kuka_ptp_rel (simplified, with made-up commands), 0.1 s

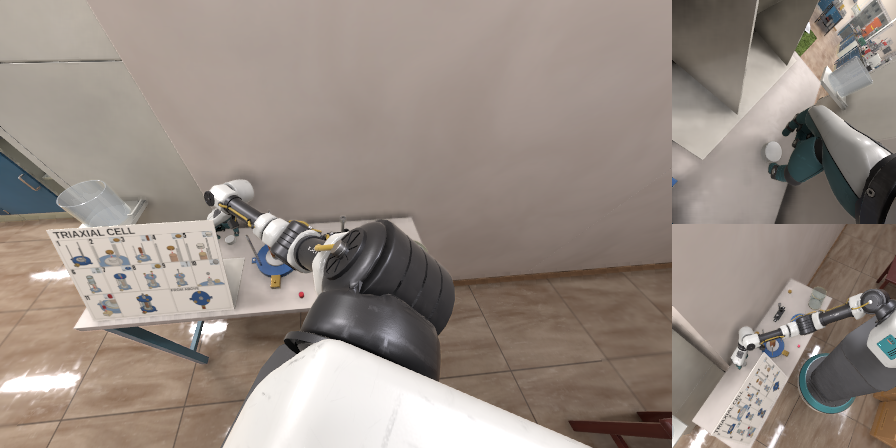R joints 36 24 56 45 -65 -53, 582 -400 44, 4 -7 -100, 84 54 0, 32, tips 15 14 124, 15 79 125, 6 44 74, -10 40 66, -22 39 59. Torso joints 416. Base. Head -69 50. Camera 23 -77 714, 23 -60 -77, -93 -36 1

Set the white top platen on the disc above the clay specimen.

PTP_REL {A1 0.78, A2 -0.28, A3 -2.64, A4 0.29, A5 1.29, A6 -1.58}
